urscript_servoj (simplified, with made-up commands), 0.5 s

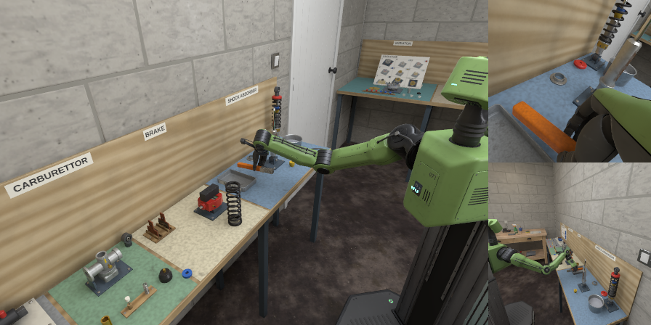R joints 37 44 73 -107 93, 513 -588 84, 22 -4 -97, -42 -90 -6, 17, tips 15 31 124, 20 65 125, 4 61 125, -12 57 121. Torso joints 577. Base. Camera 710 594 768, -10 -87 -48, -99 14 -3
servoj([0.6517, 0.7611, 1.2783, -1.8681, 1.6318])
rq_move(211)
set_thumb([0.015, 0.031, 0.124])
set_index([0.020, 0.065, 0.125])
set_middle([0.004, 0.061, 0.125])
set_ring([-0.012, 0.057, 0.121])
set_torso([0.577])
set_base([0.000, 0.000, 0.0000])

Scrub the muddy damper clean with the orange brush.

servoj([0.7845, 0.6079, 1.4285, -1.8934, 1.2747])
rq_move(250)
set_thumb([0.018, 0.059, 0.113])
set_index([0.020, 0.048, 0.119])
set_middle([0.005, 0.051, 0.121])
set_ring([-0.012, 0.055, 0.120])
set_base([0.000, 0.000, -0.0001])
